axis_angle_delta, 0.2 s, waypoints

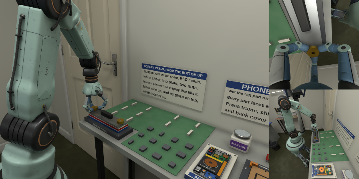R 163 273 42, 1 0 -100, -98 17 -1, 26, tips 0 -23 132, 17 10 132, -17 11 133. Base. Camera 147 -530 422, 25 91 -33, 96 -27 0

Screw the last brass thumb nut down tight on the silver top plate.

position: 0.0 0.0 0.0; rotation: 0.01 0.02 -1.00 29.8; gripper: 1.0; thumb: 0.0 0.5 -0.2; index: -0.6 -0.3 -0.4; middle: 0.6 -0.5 -0.5
base: 0.0 0.0 0.0
